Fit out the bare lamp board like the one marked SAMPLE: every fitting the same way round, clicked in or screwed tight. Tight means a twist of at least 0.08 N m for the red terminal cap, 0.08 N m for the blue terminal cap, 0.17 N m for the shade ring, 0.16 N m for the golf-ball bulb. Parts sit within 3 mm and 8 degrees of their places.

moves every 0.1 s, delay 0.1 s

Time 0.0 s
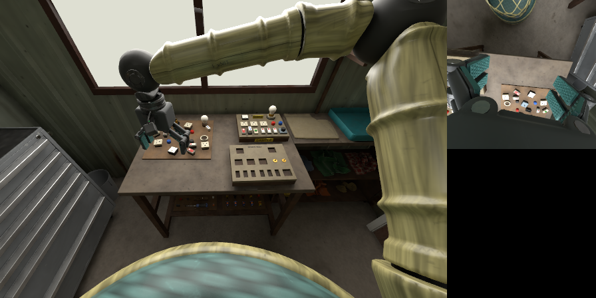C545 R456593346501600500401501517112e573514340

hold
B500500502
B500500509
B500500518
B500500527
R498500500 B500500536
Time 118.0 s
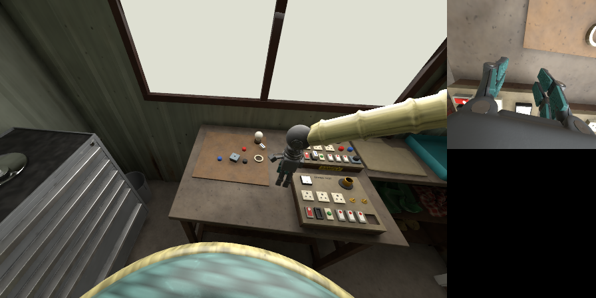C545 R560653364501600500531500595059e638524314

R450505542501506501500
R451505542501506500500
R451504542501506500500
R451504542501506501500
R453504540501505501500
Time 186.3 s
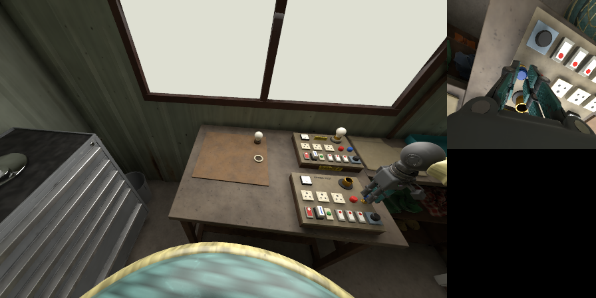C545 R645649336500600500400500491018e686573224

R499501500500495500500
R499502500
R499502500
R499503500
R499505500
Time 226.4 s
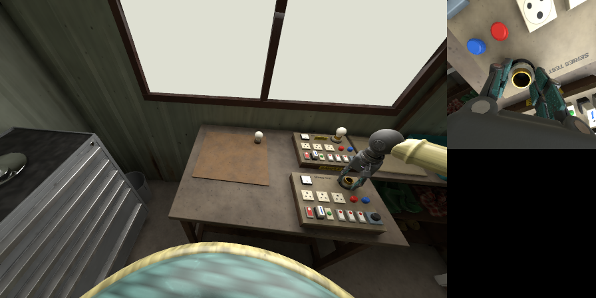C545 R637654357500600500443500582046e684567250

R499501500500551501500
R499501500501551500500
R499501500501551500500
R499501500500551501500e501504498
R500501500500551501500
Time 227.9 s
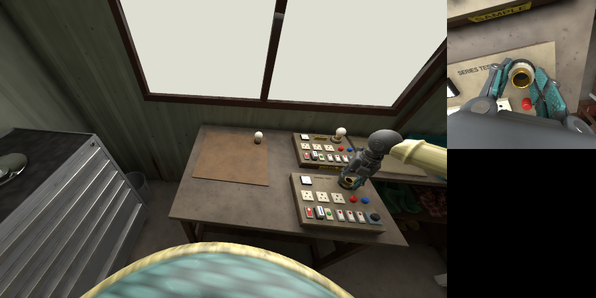C545 R637655357500600500577500436046e684568250

R499501500500551500500
R499501500500550500500
R499501500500551500500e500503500
R499501500500551501500
R499500500500551501500
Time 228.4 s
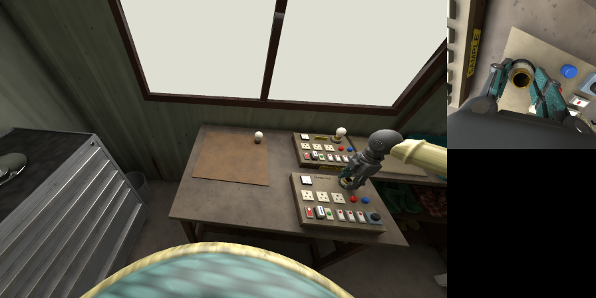C545 R637654357500600500492500400046e684568250

R499500500500551500500
R499500500500545500500
R499500500500527500500
R499500500500509500512
hold
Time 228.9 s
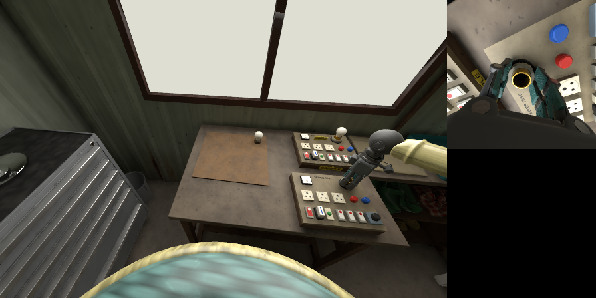C545 R637654357500600500428500431046e683567250

hold
hold
R499500500500495500500
R499500500500476500500
R500499500500458500500e500502500
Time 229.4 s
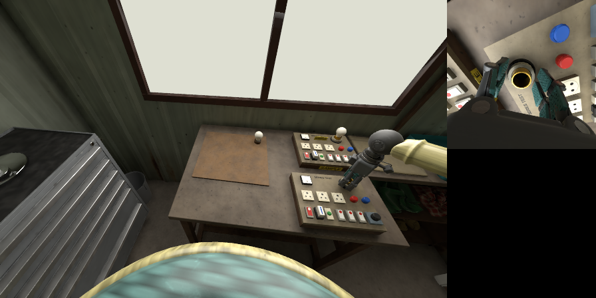C545 R637655357500600500433500425058e683567250

R500499500500451500500
R499500499500450499500
R499499500500450499500
R499499500500450500500e500501500
R499500500500450500500
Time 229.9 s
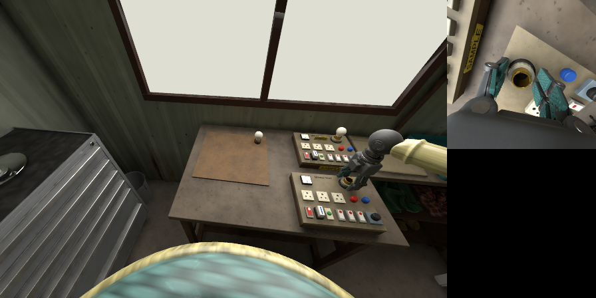C545 R637654357500600500520500402058e683567250

R500500500500450500500
R499499500500450500500
R499499500500450499500e501502498
R499499500501450499500
R500500500500450500500
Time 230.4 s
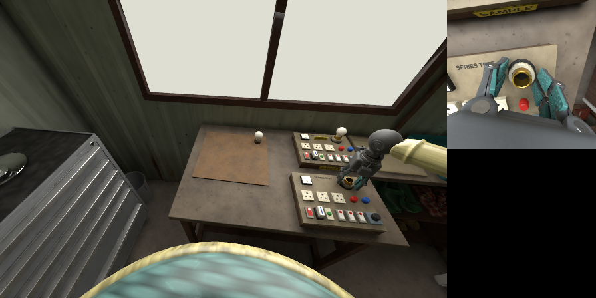C545 R637655356501600500595499469058e684568250

R500500500500450500500
R499499500500450500500
R499499500500450500500
R499499500500450500500e500502500
R500500500500450499500
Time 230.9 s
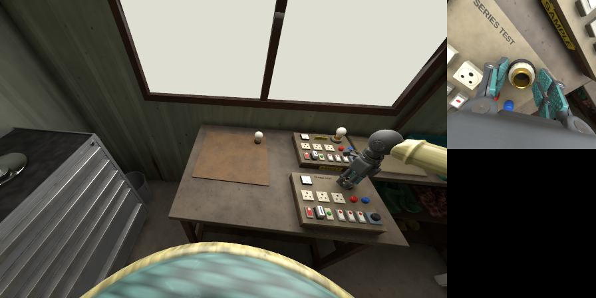C545 R637655357500600500585500552058e684567250

R500500500500450499500
R499499500500450500500
R499500500500450500500
R499500500500450500500
R499499500500450500500e501503498
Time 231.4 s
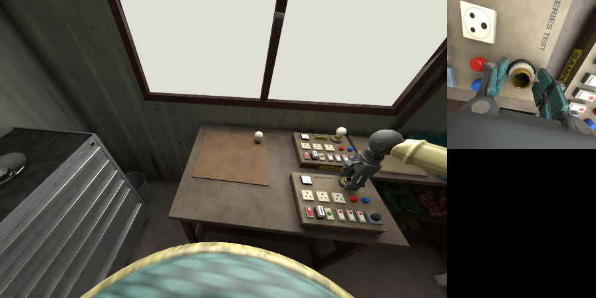C545 R637655357500600500506500600058e684567250

R500499500500450500500
R500500499500451499500
R499500500500450499500
R499499500500450500500
R499499500500450500500
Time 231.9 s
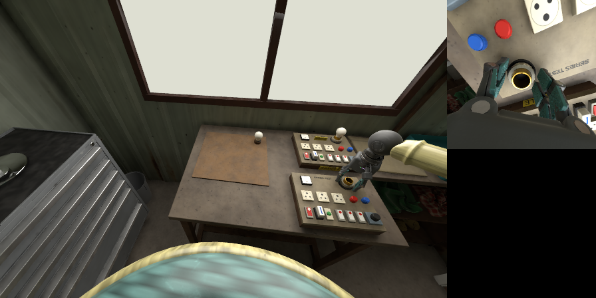C545 R637655356500600500417500555058e684568250

R499499500500450500500
R499500500500450500500e500502500
R499500500500456500500
R500500499500475500500
hold
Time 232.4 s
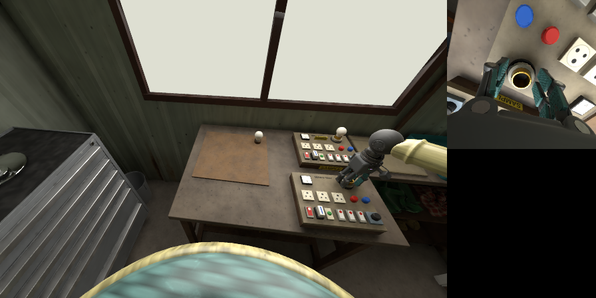C545 R637654357499600500402499481058e683567250

hold
R499499500500501499487
hold
R499500500500500500500
R499500500500500500497
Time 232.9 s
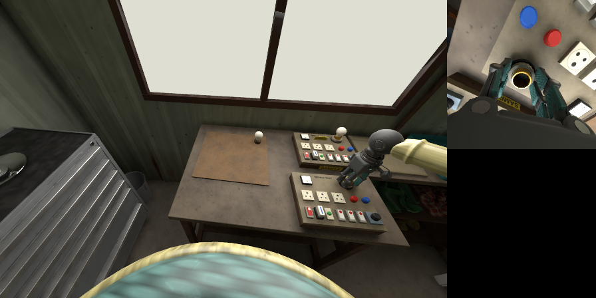C545 R637654356500600500402500480047e683567250

hold
R499500500500515500500
R499500500500536501500
R499500500500547501500
R499500500500550500500e501503498
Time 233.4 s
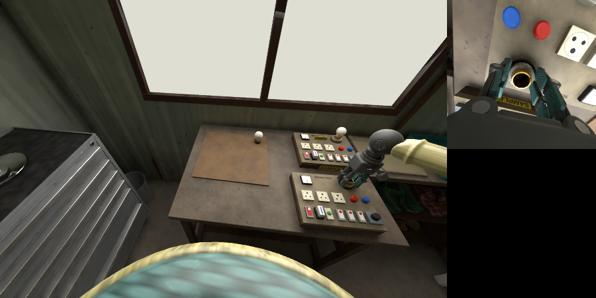C545 R637654357500600500403500524047e683567250

R499500500500550500500
R499500500500550500500
R499500500500550500500
R499500500500550500500
R499500500500550500500
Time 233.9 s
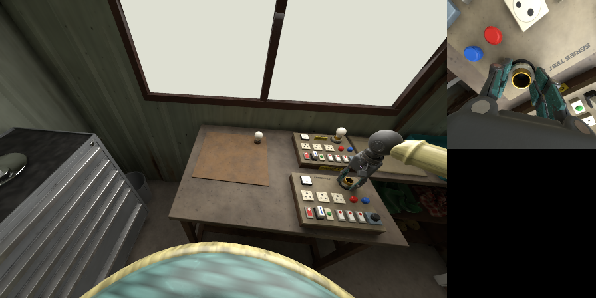C545 R637655357500600500455500589047e684568250

R499500500500550501500
R499500500500550501500e500504500
R499500500500550500500
R499500500500550500500
R499500500500551500500
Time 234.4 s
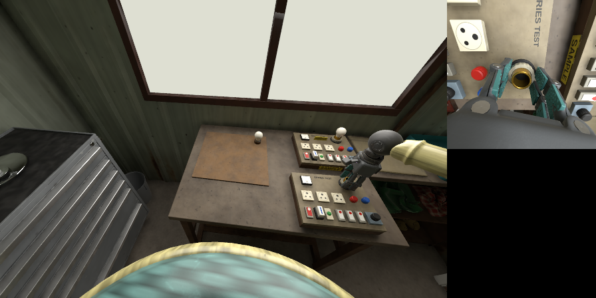C545 R637655357500600500547500588047e683568250

R499500500500550500500
R499500500500550500500
R499500500500550500500e500504501
R499500500500550500500
R499500500500550501500
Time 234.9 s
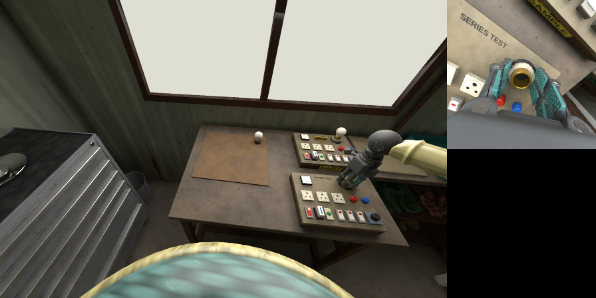C545 R637655357501600500599499512047e683568250

R499500500500550501500
R499500500500551500500
R499500500500551500500
R499500500500550500500
R499500500500550500500
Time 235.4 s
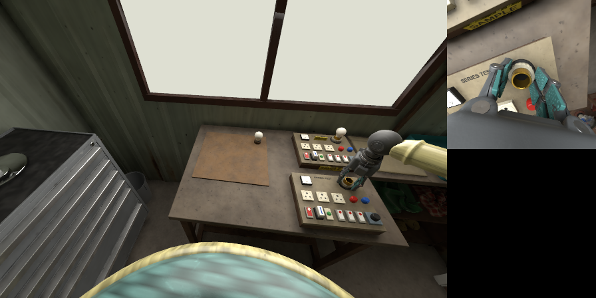C545 R637655357500600500567500426047e683568250

R499500500500550500500e500503500
R499500500500550500500
R499500500500550500500
R499501500500550500500
R499501500500550501500
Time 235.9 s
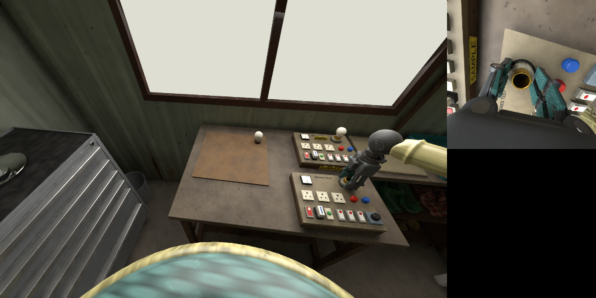C545 R637655357500600500478500402047e683568250

R499501500500549501500
R499500500500533500500
R499500500500513500511
hold
hold
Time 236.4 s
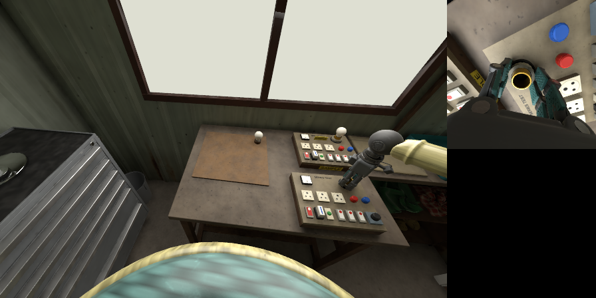C545 R637655357499600500428500431058e683567250

hold
R499500500500498500500
R499500500500482500500e500504501
R499500500500462499500
R500499500500452499500
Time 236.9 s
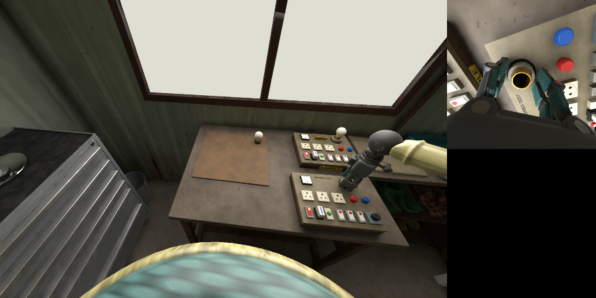C545 R637656357499600500443499418058e684568250

R500499500500450500500
R499499500500449500500
R499499500500449500500
R499499500500450500500e500502500
R500499500500450499500
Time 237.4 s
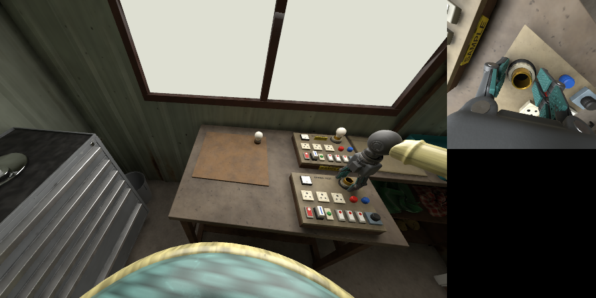C545 R637655357500600499543499410058e683568250

R500499499501449499500
R499499500501451500500
R499500500500467500500
R499500500499487500487
hold
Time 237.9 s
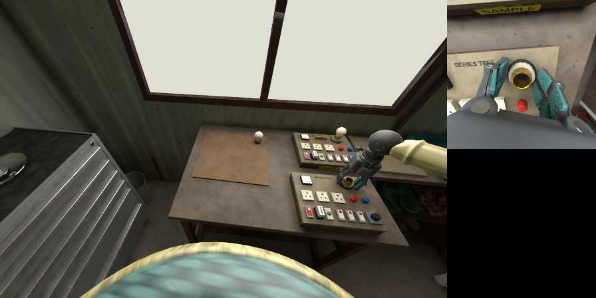C545 R637655357500600500591500458052e683567250

hold
hold
R499499500500502500500
R499500500500516500496
R499500500500535500500
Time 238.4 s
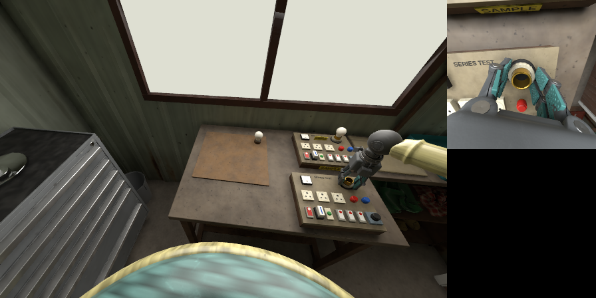C545 R637655357500600499586499449048e683567251

R499500500500545500500e501504498
R499500500500547500500
R499500500500548500500
R499500500500547500500
R499500500500547500500
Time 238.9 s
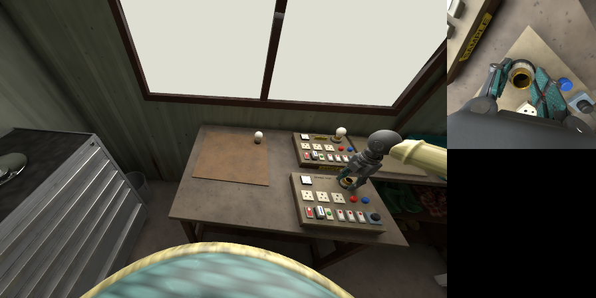C545 R637655357500600499515499401048e683568250

R499500500500547500500
R499500500500533500500
R500500500500515500504
R499500500500503500506
hold
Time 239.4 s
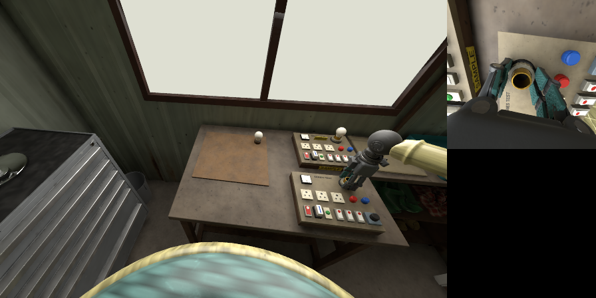C545 R637655357500600499470499405047e683568251

hold
hold
R499500500501514500500
R499500500501525500500
R499500500500519501500
hold
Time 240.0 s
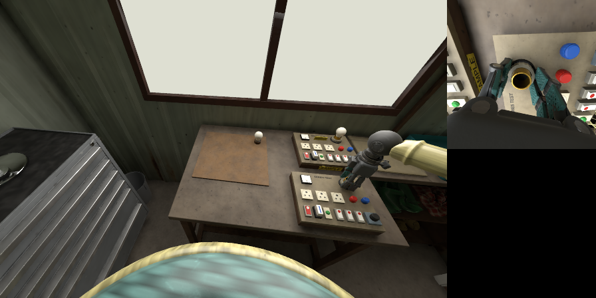C545 R637656357500600500453500412048e683568250

hold
R499499500500502500511
hold
hold
hold
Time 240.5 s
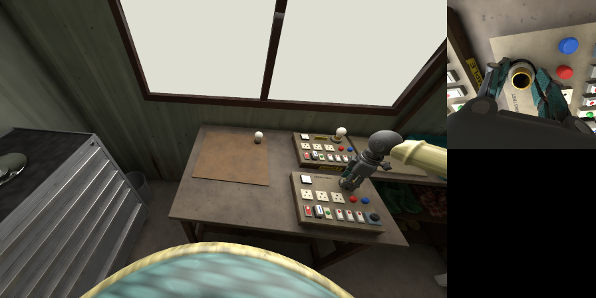C545 R637655356500600500448500415059e683568250

R499499500
R499491500e500501499
R498482501e500501499
R493478506500496500500e499495504
R485480514500489500500e496491517
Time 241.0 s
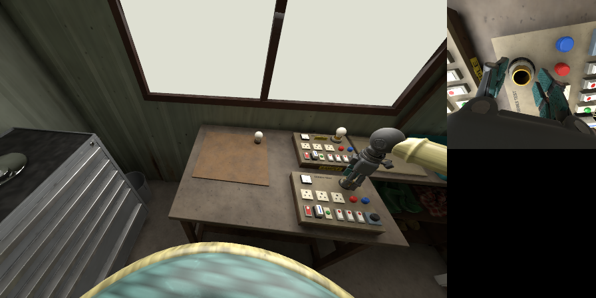C545 R636651357500600500448500415058e683567250

R471487527500481500500e491488536
R460494537500473500500e486487551
R455498542500469499500e482490558
R454499542500469499500
R453498542500468500500
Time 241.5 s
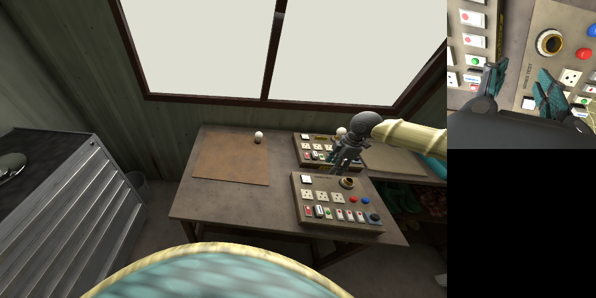C545 R618646374500600499490499400058e675561277

R453498542501468500500
R453498543501468500500
R453498543501468500500e469499550
R453498543501468500500e467502548
R454499542501468500500e464503547
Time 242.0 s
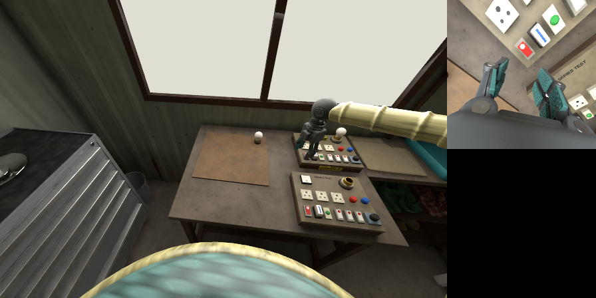C545 R595645396501600499544499410058e662558301

R454498542501468501500
R454499542501468500500
R454498543501468500500
R454498543501469500500
R455498541501470500500
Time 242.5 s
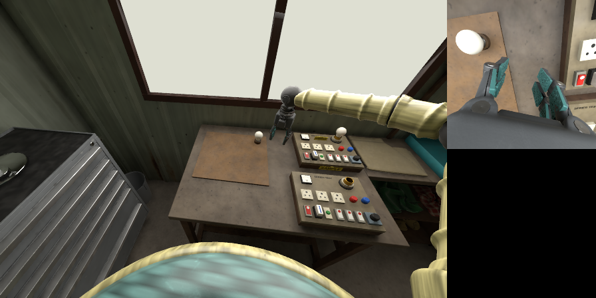C545 R569644419500600499588499453058e639560326

R459499538501472500500
R471502527501479500500
R483504516501487500500e482510512
R494502507
R499501502501499500500
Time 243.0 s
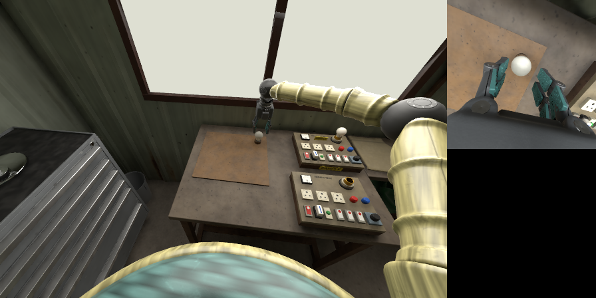C545 R551645436501600499600499496058e619564340

hold
R500499500
hold
hold
R501500500
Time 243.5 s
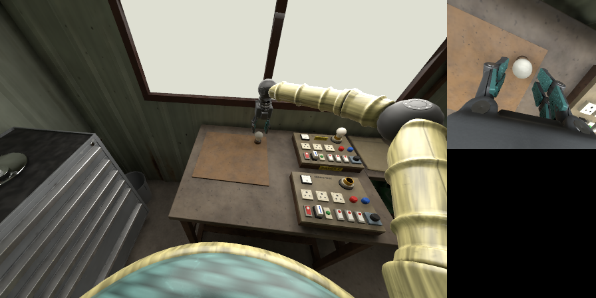C545 R550645437501600500600499496058e619564341

R502500500
hold
hold
hold
R499506500
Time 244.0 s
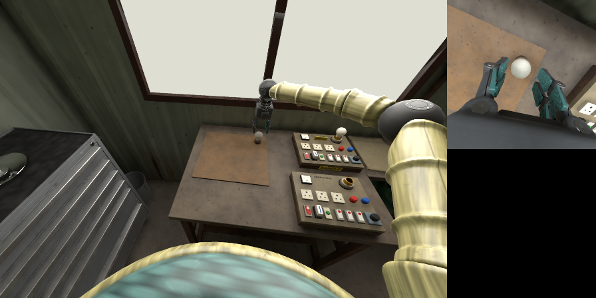C545 R551645437501600500600499496058e619564341

R499513500
R500518500
R500518500
R499517500
R499514500
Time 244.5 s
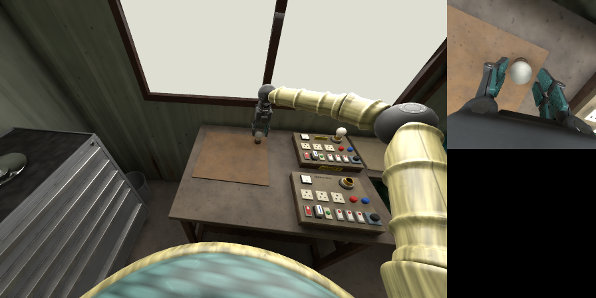C545 R551653437501600500600499496058e618569341

R500507500
hold
R500499499500500500481
hold
hold
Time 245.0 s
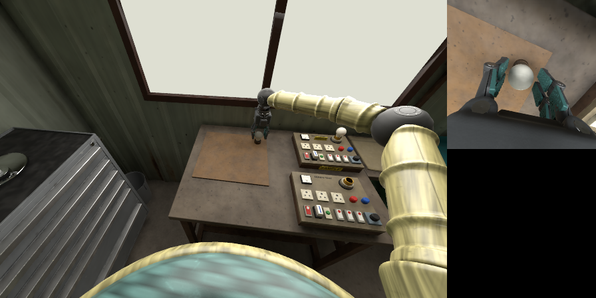C545 R551656437501600500600499496058e618570342

R500500500
R500500500500500500496
hold
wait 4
R499501500
hold
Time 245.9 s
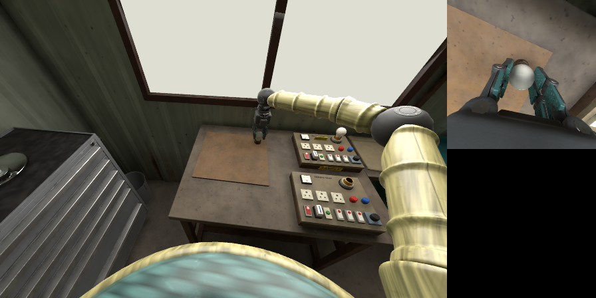C545 R551656437501600500600499496041e618570342

hold
R499491500
R500482499500499501500
R507479493500492500500
R515483484500482500500
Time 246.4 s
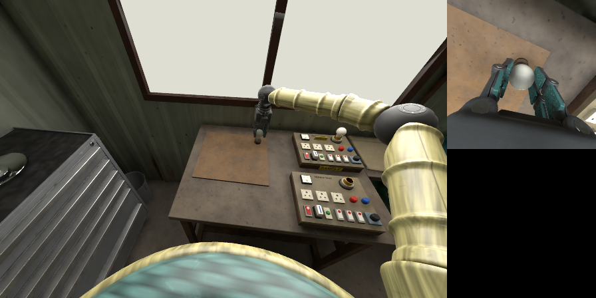C545 R551651436500600500600500499041e619568341

R529488473500469500500
R540491464500457500500
R545491459500452500500
R546491457499450500500e548499459
R544492458499451500500e544502459
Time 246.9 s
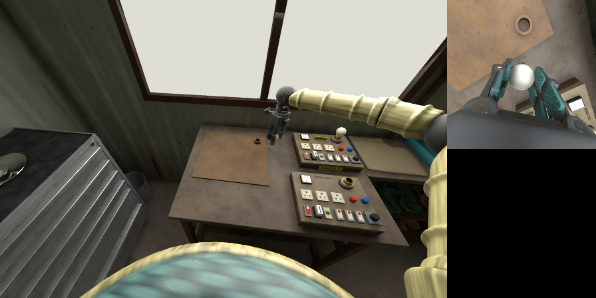C545 R570645419500600501576499565041e638563327

R543492459499452499500e541502457
R543492460499452499500
R543492460499452499500
R543492460499453500500
R542493460499454500500
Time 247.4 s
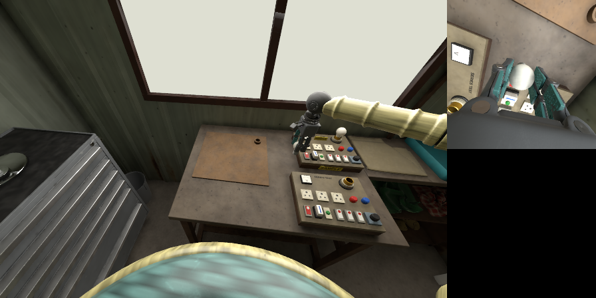C545 R596640394500600501486499599041e665563297

R541493461500455499500
R540493463500456499500e525505451
R540492463499456499500e522507452
R540492463499456499500e519505452
R540492463499456500500e517506451
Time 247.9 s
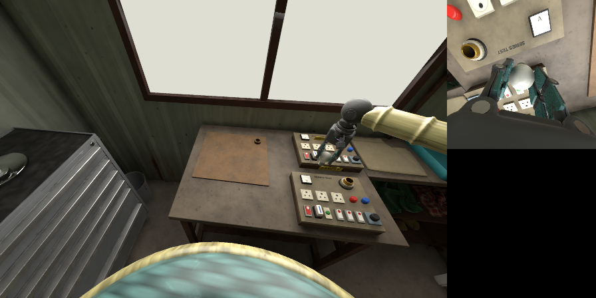C545 R616637376500600501421499561041e676565275

R539493463499457500500
R538494463500458499500
R533498469500464499500
R519506482499478499500
R508510493499490499500
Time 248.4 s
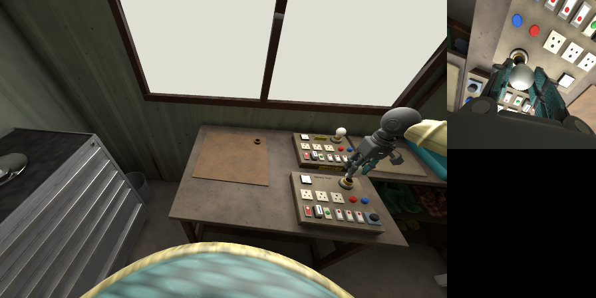C545 R636635358499600501400499492041e684569249

hold
hold
hold
hold
hold
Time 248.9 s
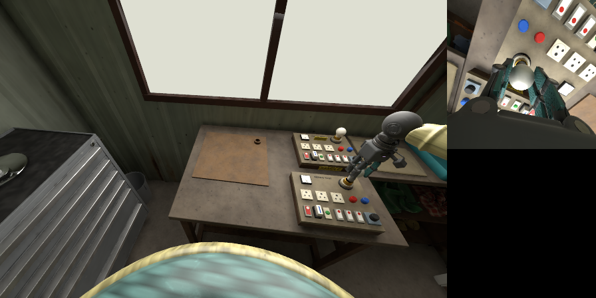C545 R637637356500600500401500487041e684570247

hold
hold
R499499501
hold
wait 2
R499501499500495500500
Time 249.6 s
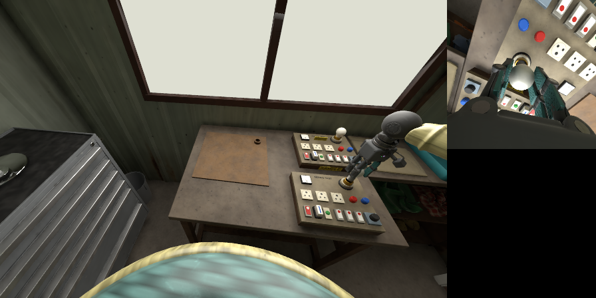C545 R637637357500600500401500487041e684569247

R500502500500492500500
R500502500500495500500
R499502500500498500500
R499502500
R499503500
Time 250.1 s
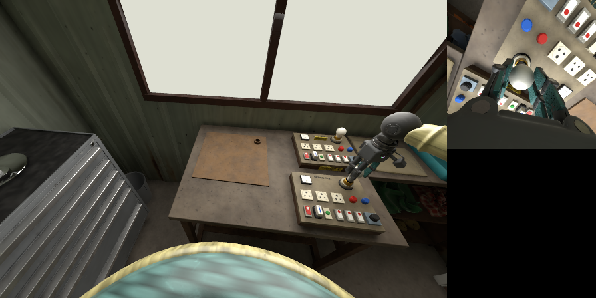C545 R637638357500600500402500480041e684570247

R499505500
R500507500
hold
R499502500
hold
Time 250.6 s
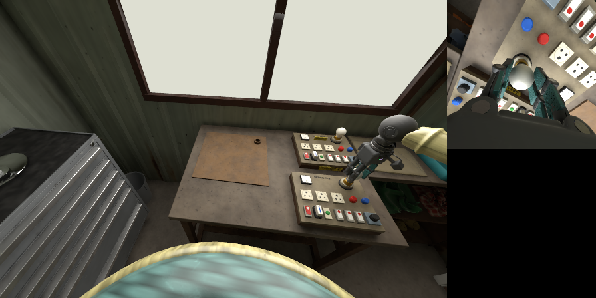C545 R637641357500600500402499480041e684570247

hold
R499504500
R500507500500504500500
R500506500500521500500
R499502500500540500500
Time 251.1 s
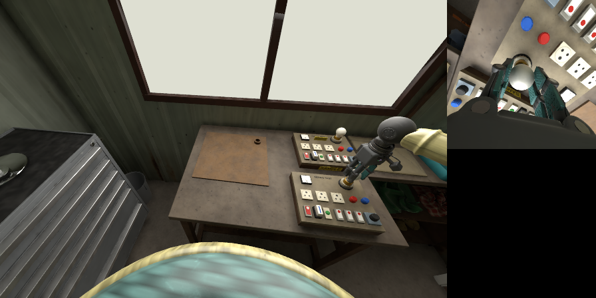C545 R637642357500600500402500482041e684570247

R499502500500549500500e500503500
R499502500500551501500
R499502500500551501500
R499501500500550500500
R499501500500550501500
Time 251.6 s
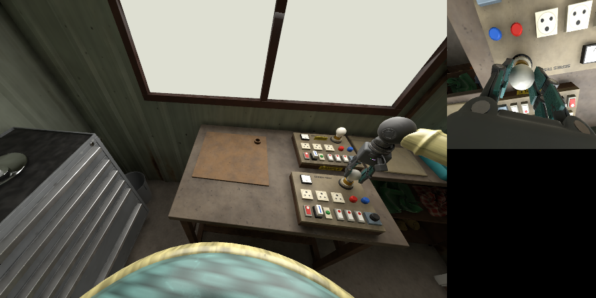C545 R637642357500600500429500570041e684570247

R499501500500551501500e500503500
R499501500500551500500
R499501500501551500500
R499501500501551501500
R499501501500551501500
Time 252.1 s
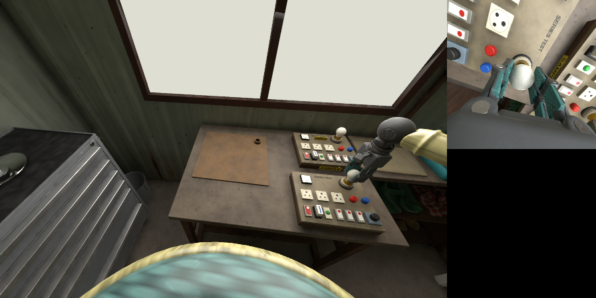C545 R637642357500600500507500600041e684570247

R499501501500550500500e500501501
R499501500500550500500
R499501500500551500500
R499501500500551500500
R499501500500550501500e500502500
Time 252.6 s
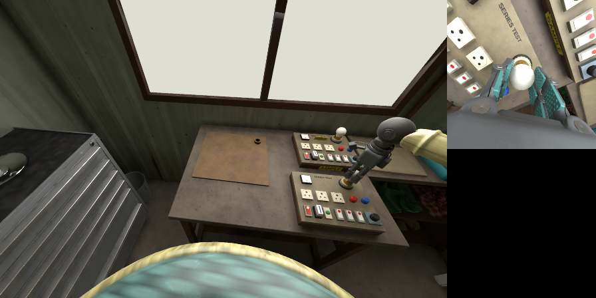C545 R637642357501600500590499543041e684570248

R499501500500551501500
R499501500500551501500
R499501500501551501500
R499501500501551501500e500502499
R499501500500550501500
